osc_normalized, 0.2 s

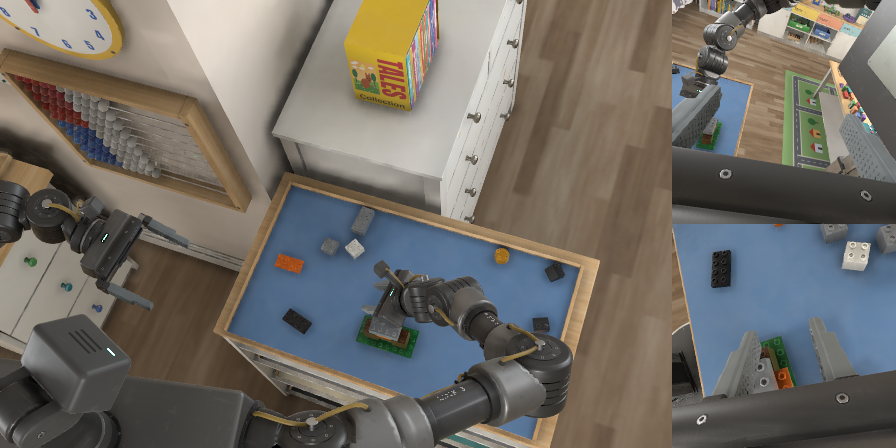R 470 -232 121, 21 61 -76, 95 -32 0, 46. L 346 56 528, -27 -92 -28, -96 24 11, 110. Camera -5 -452 1615, 38 20 -90, 16 -98 -15

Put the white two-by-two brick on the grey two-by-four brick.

[0.231, 0.119, -0.073, 0.010, -0.005, -0.159, 0.17, 0.000, 0.000, 0.000, 0.000, 0.000, 0.000, -1.00]
